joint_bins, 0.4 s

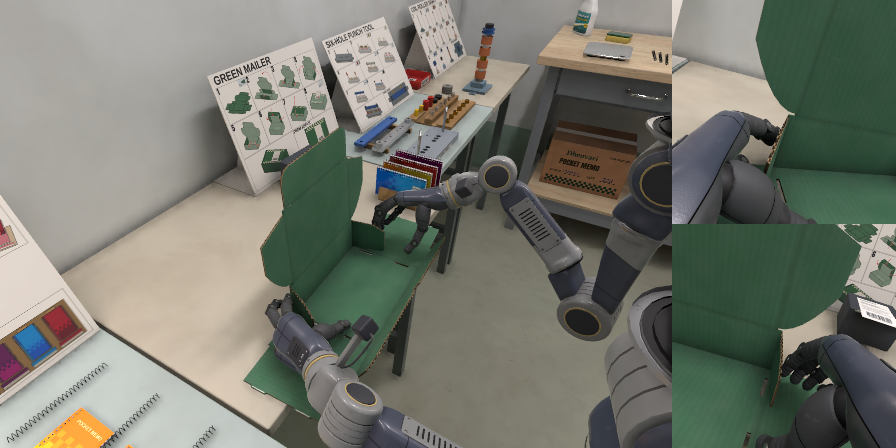R joints 17 9 -7 119 27 -78 6, 482 -165 845, 23 42 -88, 97 -6 23, 62, tips 15 8 124, 21 86 125, 4 86 125, -13 86 122, -27 84 111. L joints 13 2 -8 101 59 -47 0, 520 79 820, 29 -83 -48, -95 -18 -26, 96, tips 25 13 123, 23 -98 126, 6 -106 125, -10 -40 66, -22 -39 60. Torso joints 475. Base. Camera 211 514 1402, 42 -69 -59, -86 -52 0

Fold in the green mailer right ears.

110 125 115 132 104 137 152 164 128 128 128 128 128 128 128 128 128 128 128 128 128 128 128 128 128 128 128 128 128 128 226 127 129 127 129 128 128 128 128 128 128 128 128 128 129 128 128 128 128 128
